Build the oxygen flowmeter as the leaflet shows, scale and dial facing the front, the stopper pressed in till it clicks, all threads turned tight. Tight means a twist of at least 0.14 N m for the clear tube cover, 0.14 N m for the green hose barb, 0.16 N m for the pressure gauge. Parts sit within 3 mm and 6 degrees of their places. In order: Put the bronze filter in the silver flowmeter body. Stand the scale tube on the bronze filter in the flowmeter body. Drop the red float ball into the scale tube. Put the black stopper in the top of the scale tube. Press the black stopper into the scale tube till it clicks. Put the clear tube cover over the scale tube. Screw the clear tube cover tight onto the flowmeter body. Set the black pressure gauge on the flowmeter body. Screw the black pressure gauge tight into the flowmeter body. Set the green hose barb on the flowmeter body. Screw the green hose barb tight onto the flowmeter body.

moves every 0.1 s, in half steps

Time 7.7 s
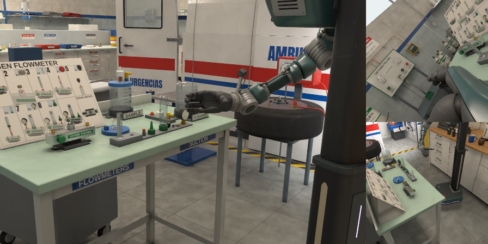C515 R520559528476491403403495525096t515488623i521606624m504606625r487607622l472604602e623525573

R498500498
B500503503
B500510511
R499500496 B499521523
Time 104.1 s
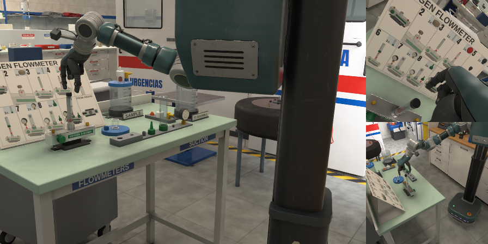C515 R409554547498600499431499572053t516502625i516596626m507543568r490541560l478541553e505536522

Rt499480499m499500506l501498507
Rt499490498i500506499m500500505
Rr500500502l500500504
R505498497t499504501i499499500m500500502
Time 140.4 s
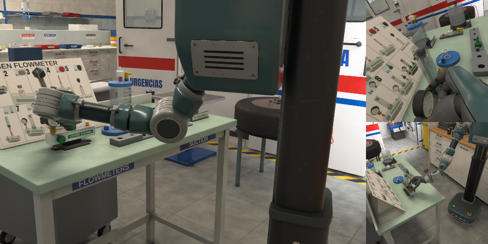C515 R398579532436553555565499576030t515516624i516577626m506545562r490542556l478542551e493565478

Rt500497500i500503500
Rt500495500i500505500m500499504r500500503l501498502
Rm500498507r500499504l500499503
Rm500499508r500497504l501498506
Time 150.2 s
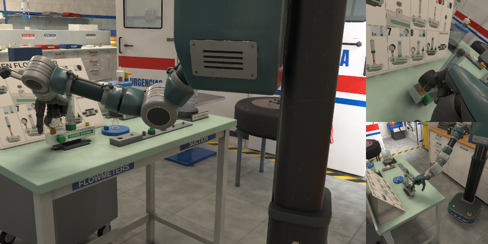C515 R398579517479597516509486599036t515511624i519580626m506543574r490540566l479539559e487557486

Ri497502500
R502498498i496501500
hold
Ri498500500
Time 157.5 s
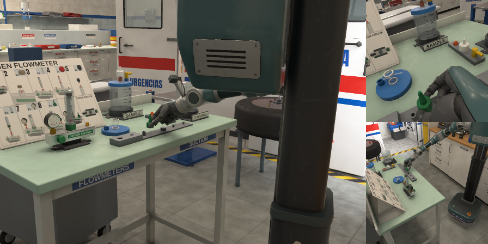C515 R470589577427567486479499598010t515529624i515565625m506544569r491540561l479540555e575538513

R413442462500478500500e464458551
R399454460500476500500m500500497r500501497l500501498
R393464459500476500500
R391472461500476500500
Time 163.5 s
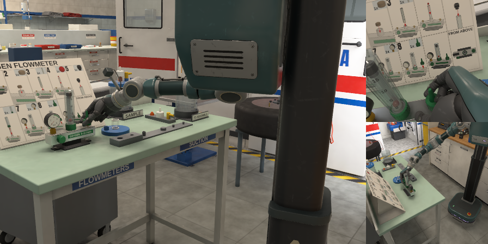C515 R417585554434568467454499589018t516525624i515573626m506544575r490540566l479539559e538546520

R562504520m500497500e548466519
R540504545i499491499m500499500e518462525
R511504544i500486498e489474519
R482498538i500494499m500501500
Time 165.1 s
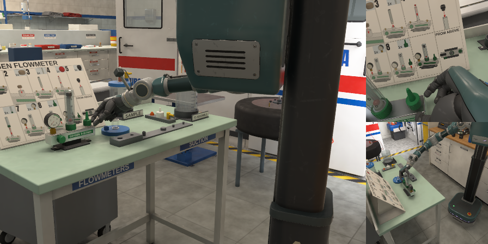C515 R423585562434568468455499589016t515525624i515568625m506543574r490540566l479539559e542540524

R455498515i500499500
R438498484
R442498459
R454506442t509506501i500501500e476526482
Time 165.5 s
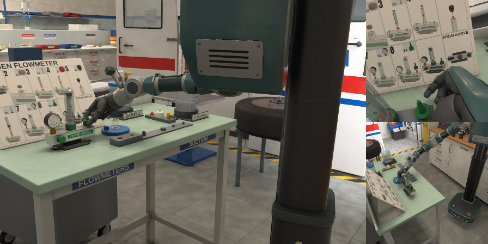C515 R415585559434568467454499589022t511518624i515568625m506543574r490540566l479539559e534542523

R482506449t511512500e506520485
R522500459t503504500
R548500467t499500500m500499501
R567502488m500498500
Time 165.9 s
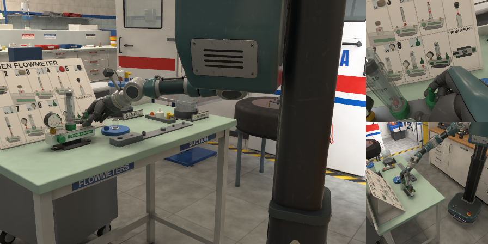C515 R417585554434568467454499589019t516525625i515573626m506544575r490540566l479539559e538544522

R559500521m500497500
R540502545i499490499m500499500
R513502545i500486498
R484498538
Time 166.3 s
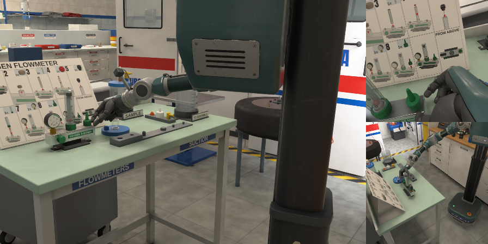C515 R423586562434568467455499589016t515524625i515568625m506543575r490540566l479539559e542538525

R455498515i500499500
R435498486i500502501
R442498459
R456506443t509507500i500501500
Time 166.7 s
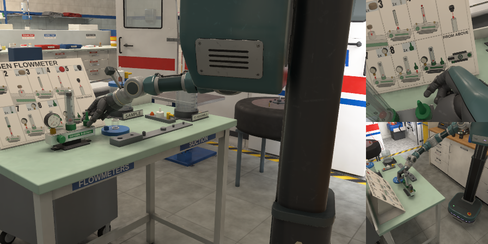C515 R415585559434568467454499589023t511518625i515569626m506543575r490540566l479539559e534541524

R484506449t510512500
R521500459t503504500
R546498467t500501500
R567502488t498499500m500496498e561476513
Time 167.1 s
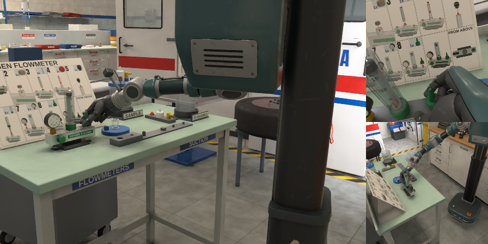C515 R417585554434568467454499589018t516525625i515573626m506544575r490540566l479539559e538544522

R562500520
R542502545i500490499
R511502544i500486498
R482498538i500493499m500501500
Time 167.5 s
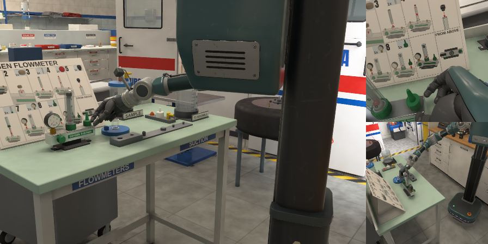C515 R423586562434568467455499589016t515524624i515568625m506543574r490540566l479539559e542537526

R472498524i500499500
R482498509i500502500
hold
hold
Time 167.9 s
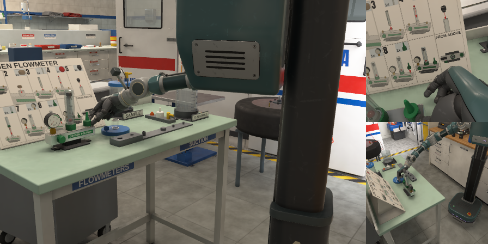C515 R420586564434568467455499589020t513522625i516569625m506544574r490540566l479539559e538537526

Rt502504499
R495498493t503504499
R469498481t503505499
R445498465
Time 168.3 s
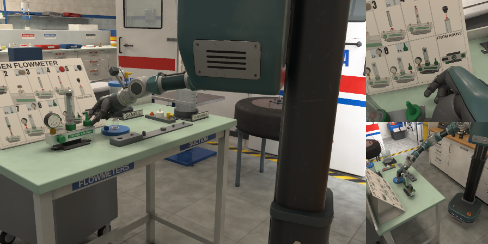C515 R419585564434568468455499589021t507520623i515569625m506544574r490540566l479539559e537538526

R447502447t507507500
R463508438t514509501
R493508450t514513500
R530500462t502502500
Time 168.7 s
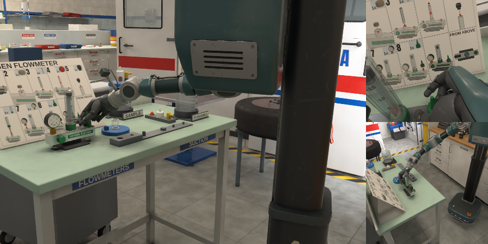C515 R414585556434568468455499589015t519528624i515570625m506547574r490540566l479539559e534543523

R556500476t497498500m500498500
R566500502t496496500m500497499
R551500536i499496500m500498500
R531502551i499488499m500499501e504458525
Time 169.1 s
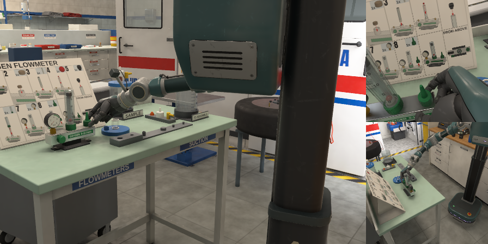C515 R422586557434568467454499589019t516525624i515575626m506543574r490540566l479539559e542539524

R505500547i499486498
R475496533i500496499
R457500502i500501500
R459498479
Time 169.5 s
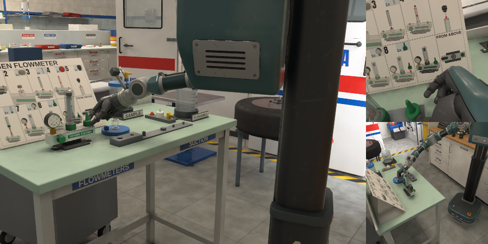C515 R419585564434568468455499589019t511522624i515569625m506543575r490540566l479539559e537537527

R474498474
Rt507503501
Rt510502502
R484506487t512502502
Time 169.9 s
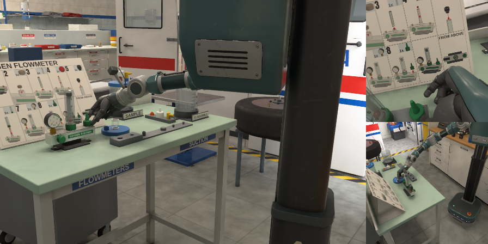C515 R419585563434568468455499589017t506524623i515569625m506543575r490540566l479539559e536538526

Rt514502502
Rt516503502
R487508480t518500502i499503500
R497510469t520500501
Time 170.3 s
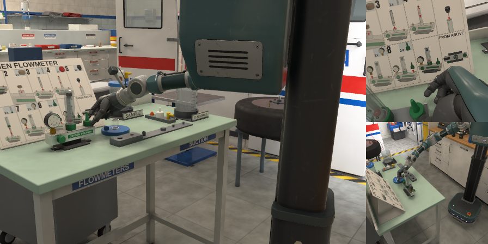C515 R419585562435569468454499589017t508525624i515571625m506543575r490540566l479539559e537537526

R499510467t521499501i500502500
Rt520497501
Rt504498500
Rt491499500
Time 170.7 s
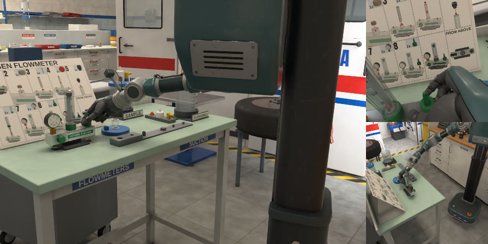C515 R417586558434568467454499589020t526522625i515572625m506543575r490540566l479539559e537539525

Rt488499500
R507496497
hold
Rt498506499i499496500
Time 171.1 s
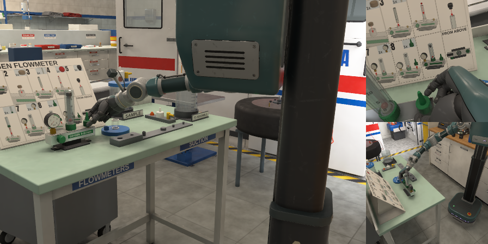C515 R419586559434568468455499589020t516522625i515572625m506543575r490540566l479539559e538539525

R503498496t499506500i500496500
Ri500495500
Rt500499500i500495500
Ri500495500
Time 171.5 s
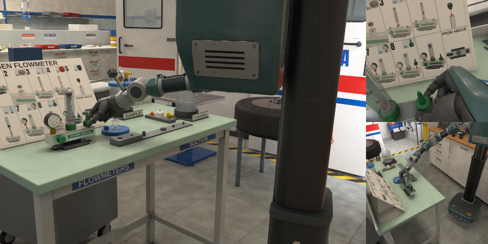C515 R419586559434568468455499589014t515526625i515566626m506543575r490540566l479539559e539539525

Ri500495500
R501498494500508500500t501508498i501494498m500501499
R502498490500522500500t502521494i503482493m500500497r500501498l500500498
R502500488500534500500t503532489i505472488m500500497r500500497
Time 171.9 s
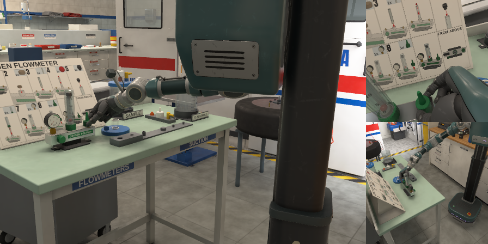C515 R419586558431568474463499593010t515529624i516564625m506544573r490541565l479539558e539543522

R503498490502540500500t503532488i505469486m500500497r500500497l501500497
R503498492502540500500m500500497r500500497
R503500492500540500500t506529489i506467485m500500497r500500497l501501498
R503500494500540500500m500500497r500500497l500500498
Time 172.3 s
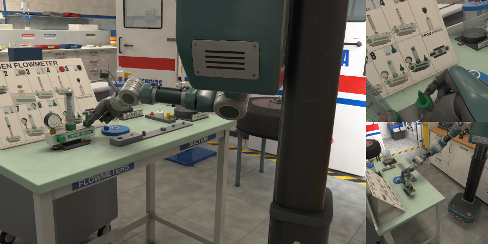C515 R419586558427568492489500599008t512531623i516566626m506544569r490540561l479540555e537556511

R501500494502542500500t507527489m500500497r500500497l500500498
R501500494502542500500e458540445
R501500492502542500500t508528489i505468485m500500497r500501497l500501498
R501500494502542500500
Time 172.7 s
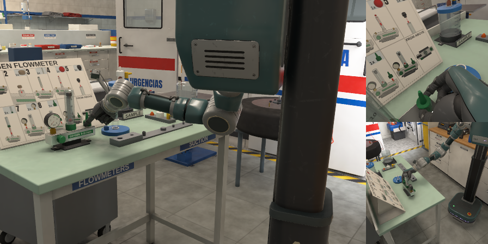C515 R419586558427568512517500599008t512531623i516566626m506544565r490541558l479540553e529565500

R501502494502542498500
R497500493502534500500t509528489i506468485m500501498r499501499l500501498
hold
R498502500502506500500
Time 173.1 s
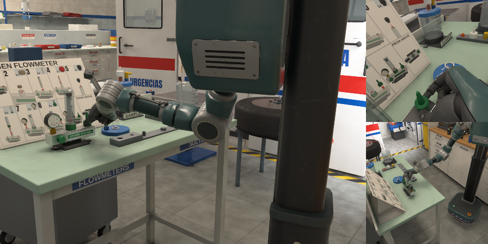C515 R420586558431567526534499594008t511531623i515564625m506545563r490542557l478542551e522568492

R498502500t511528489r500502499
hold
Rt508522492i504476490r500501499
Rt503507498i501491497r500499500
Rt500499500i500501500
Rt500499500i500501500r500499501
Rt500498500i500501500
Rt500498500i500502500
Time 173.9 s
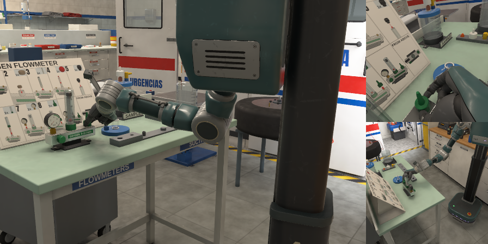C515 R420586558431567526535499594011t511529623i515567625m506545563r490542557l478542551e521568492

Rt501493501i500505500m500500502r500500501l500499501
Rt503490502i500506500m500499506r500500503l500499503
Rt505489502m500498507r500499503l500499503
Rt504491501m500499507r500499507l501499506
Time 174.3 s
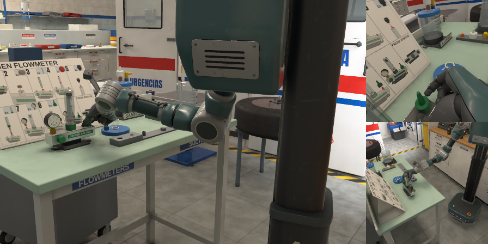C515 R420586558431567526535499594021t514521624i515572625m506543568r490541559l478540553e521568492

Rt502494501m500500505l500500504
Rt501498500m500500502l500500503
R503496496t499503500m500501502r500500502l500500502
R511494494
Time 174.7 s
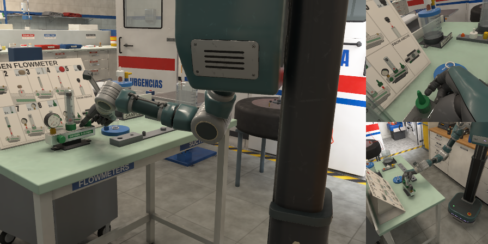C515 R419586558431567526535499594026t516517625i515573625m506543573r490541565l478540558e521568492

R522490491t499503500
R528488488
R528486488l501499501
R532480487e531500507
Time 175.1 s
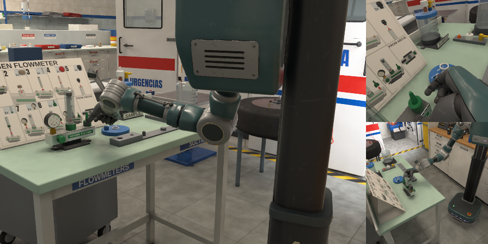C515 R424585556431567526535499594024t515520625i515573625m506544574r490541566l478539559e526569491

R539468484
R543450482
R543434482
R537436485
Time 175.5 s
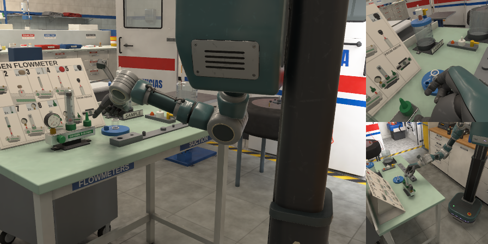C515 R432575553431567527535499594024t515520625i515573625m506544574r490541566l479539560e533569493

R528450488e518492513
R515472492
hold
hold
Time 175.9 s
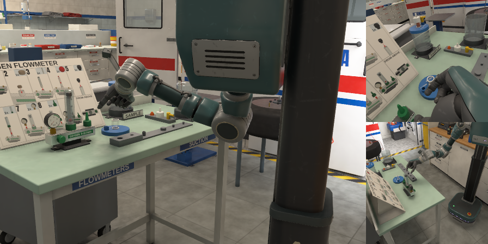C515 R436569552431567526535499594024t515520625i515573625m506544574r490541566l479539560e535568494

hold
R500498498
hold
hold
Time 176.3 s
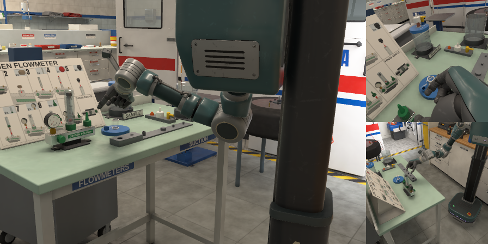C515 R436569552431567526535499594024t515520625i515573625m506544574r490541566l479539560e535568494

hold
hold
hold
hold
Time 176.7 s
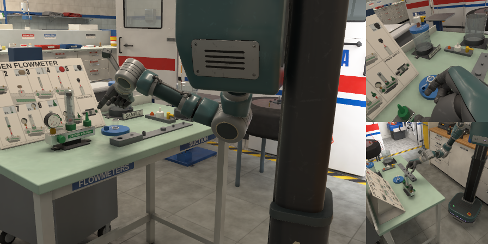C515 R436569552431567526535499594024t515520625i515573625m506544574r490541566l479539560e535568494

done
